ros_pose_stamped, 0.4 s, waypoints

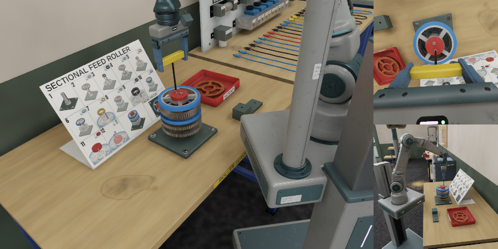R 271 409 286, 0 0 -100, -62 79 0, 89. Base. Camera -597 429 682, 80 -4 -59, -11 -99 -7
pose: {position: {x: 0.2707, y: 0.4087, z: 0.2860}, orientation: {x: 0.327, y: -0.945, z: 0.002, w: 0.001}}
gripper: {position: 0.0891}
base: {forward: 0.0000, left: 0.0000, turn_left: 0.000}

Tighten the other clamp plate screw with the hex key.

pose: {position: {x: 0.2717, y: 0.4083, z: 0.2815}, orientation: {x: 0.045, y: -0.999, z: 0.002, w: 0.002}}
gripper: {position: 0.0791}
